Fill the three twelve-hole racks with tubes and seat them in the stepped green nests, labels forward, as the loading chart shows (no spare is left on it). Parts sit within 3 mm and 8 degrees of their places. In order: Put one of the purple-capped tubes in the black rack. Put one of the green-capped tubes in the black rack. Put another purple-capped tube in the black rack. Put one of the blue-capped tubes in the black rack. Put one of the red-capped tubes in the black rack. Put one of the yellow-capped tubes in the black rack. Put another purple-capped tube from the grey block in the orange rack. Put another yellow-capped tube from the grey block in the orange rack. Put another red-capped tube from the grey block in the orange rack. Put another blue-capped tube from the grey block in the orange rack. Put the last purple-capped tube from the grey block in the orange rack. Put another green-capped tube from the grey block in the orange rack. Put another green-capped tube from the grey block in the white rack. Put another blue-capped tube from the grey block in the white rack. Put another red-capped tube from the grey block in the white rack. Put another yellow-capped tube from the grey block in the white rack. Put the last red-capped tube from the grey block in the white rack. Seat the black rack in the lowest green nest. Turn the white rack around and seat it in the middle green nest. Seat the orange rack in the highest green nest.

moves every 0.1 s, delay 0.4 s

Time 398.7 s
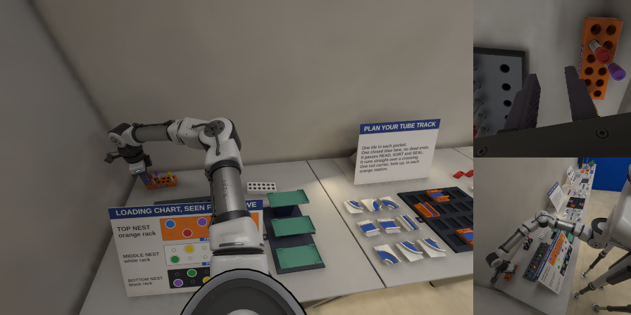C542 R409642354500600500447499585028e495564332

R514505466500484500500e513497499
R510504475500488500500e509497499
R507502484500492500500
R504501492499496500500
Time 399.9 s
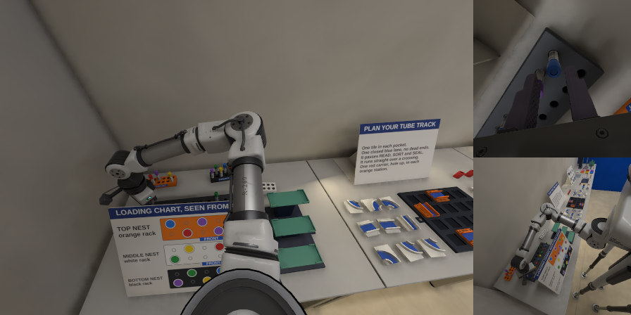C542 R420646330500600500417500556028e506561331

R498516501
R499518500
R500514500
R500507500
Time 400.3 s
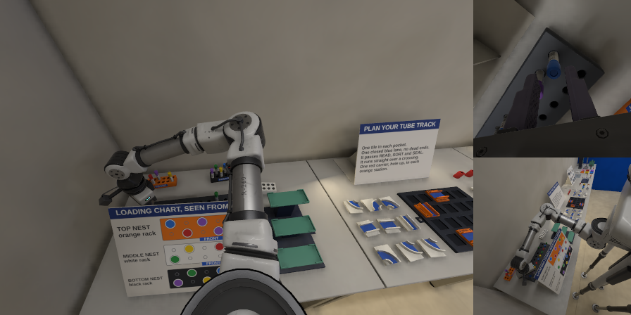C542 R419648330500600500417500556028e505562332

R500503500
hold
hold
R500500500500500500483
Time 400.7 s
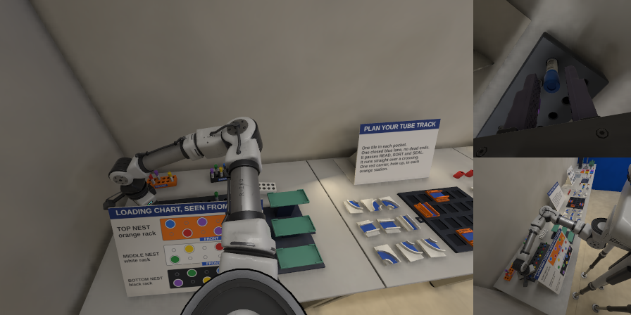C542 R419653330500600500417501556028e504566332

hold
hold
hold
hold
hold
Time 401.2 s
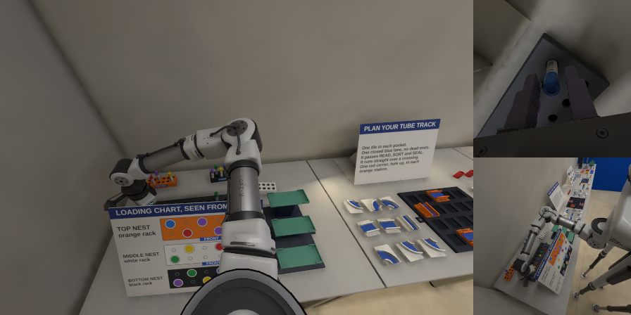C542 R419654330500600500417500556024e504566333

R500498500
R500490500
R500481500e502486497
R499468501500499500500
R497460503500498500500
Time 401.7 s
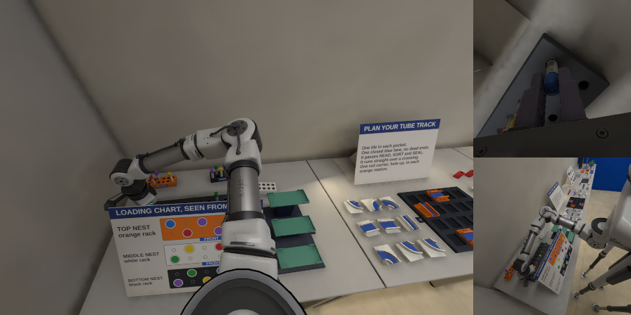C542 R419653330500600500417500556015e504566332

R491465507500495500500
R483478514500491500500
R474492523500487500500e476507502
R468502531500483500500e469512502
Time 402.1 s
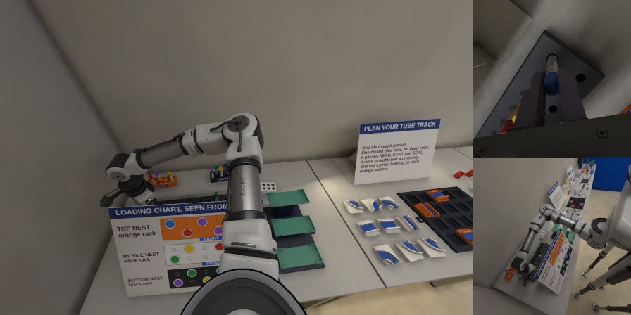C542 R418641331500600500417500555015e506560331

R468507537500481501500e466517502
R471508541501480501500e467520501
R475509544501481501500e469519499
R479509546501481501500e468520498
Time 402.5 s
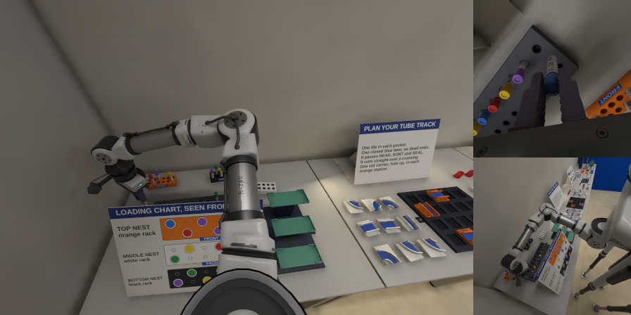C542 R409636339501600499408501540015e497561331

R484509548501480501500e469517496
R488509549501480501500
R493509545501483501500
R496507539501485501500
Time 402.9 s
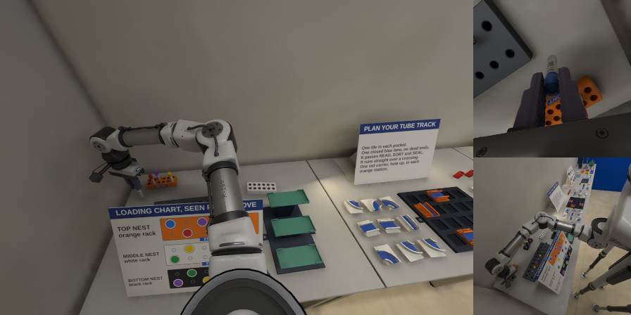C542 R398639357500600499401500513015e484570331

R499505530502489500500
R500504520502493500500
R501502510501496500500
R501501504
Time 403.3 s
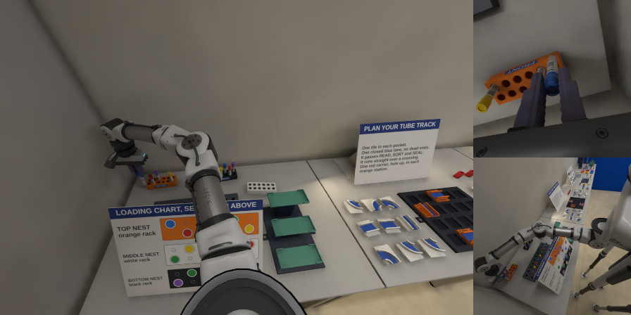C542 R394642375500600499401499488015e471577328

hold
hold
hold
Re498492499
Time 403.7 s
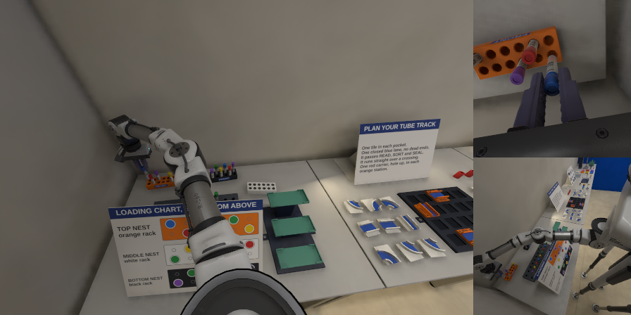C542 R394643380500600500402500481015e467579326

R499500500e496483496
Re495481495
Re495484495
R500500500e495486495
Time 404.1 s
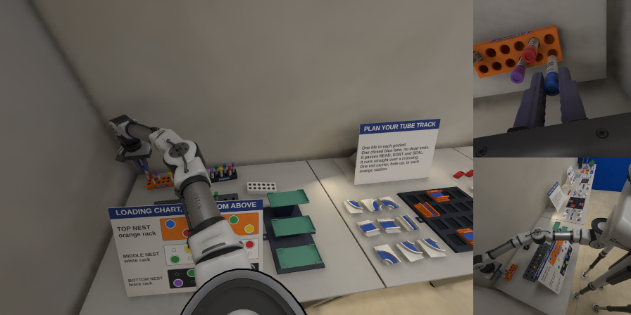C542 R394643380500600500402500481015e467578326

Re494486494
R500500499e492486494
Re490486493
Re491488493
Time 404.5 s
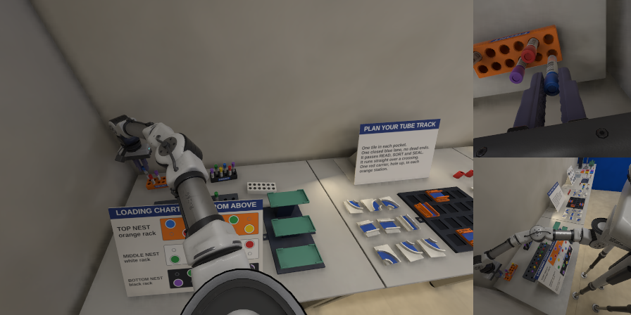C542 R394643380500600500402500481015e464571324

Re491490493
Re491492493
R499500500
hold
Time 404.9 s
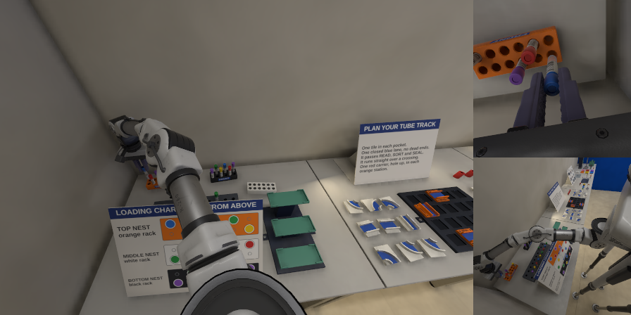C542 R394643380500600500402500481015e461566322

hold
hold
R501503500
R502506500
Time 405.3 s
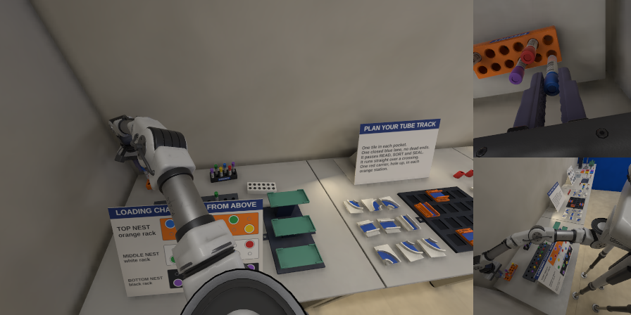C542 R394643380500600500402500481015e458564320

R501512500e504507503
R500516500e504513505
R500518500e504515505
R501517500e504512504
R500511500e503510503
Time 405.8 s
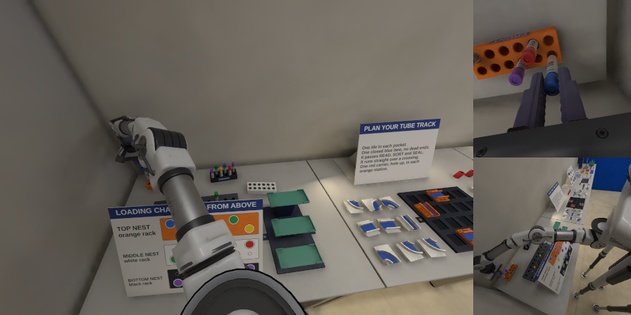C542 R395645380500600500402500481015e459565321

R500506500500500500513e503507502
hold
hold
hold
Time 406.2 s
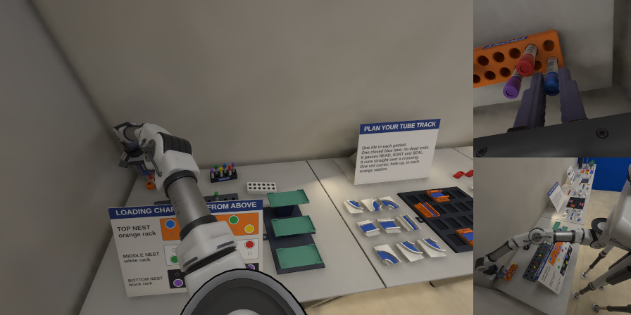C542 R395652380500600500402500481015e460570322

hold
hold
R500498500
R500490500
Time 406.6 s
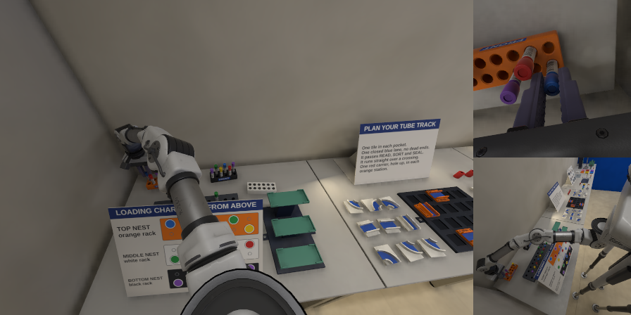C542 R395652380500600500402500481028e461571323

R501481499500499500500e508492503
R503473496500496500500e515487505
R507471491500491500500e524483507
R513479481501482500500e534479510
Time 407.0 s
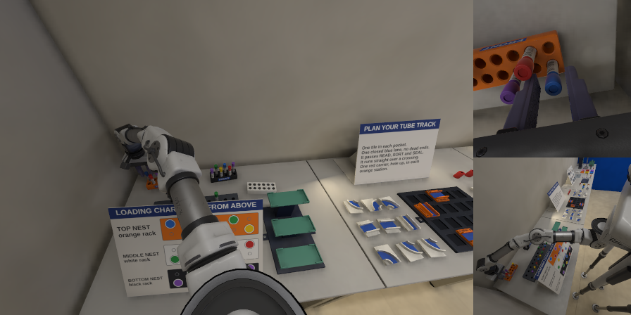C542 R395651380500600500402500481028e461570323

R520490471501474500500
R524499465500468500500e546484510
R525502462500466500500e544488508
R525504462500465501500e539488505
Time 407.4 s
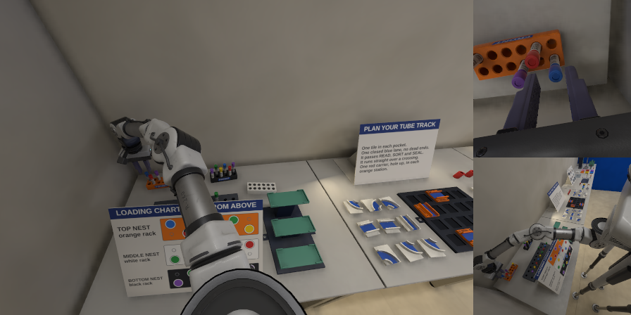C542 R397642377500600500404500472028e470563326

R526505461499464500500
R527505462499464500500e537499504
R526505462500465500500e536504504
R526506462500465500500e532500501
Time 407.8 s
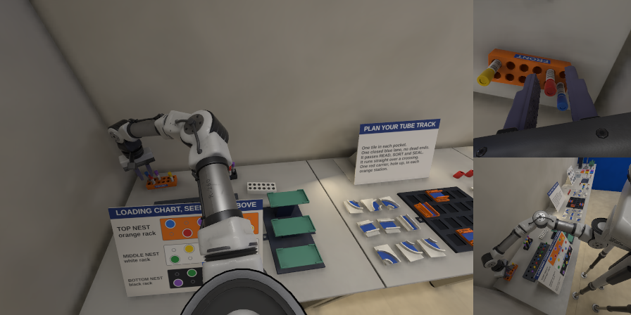C542 R408641361500600501430501428028e488557329

R525505462500466500500e527495498
R523504466500469500500e525500499
R520504471500473500500e525512502
R515504479499480500500
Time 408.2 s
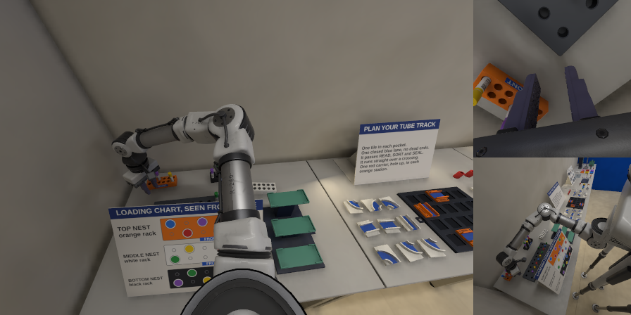C542 R417644347500600501468501405028e503556330

R510502486499487500500
R505501493500494499500
hold
hold
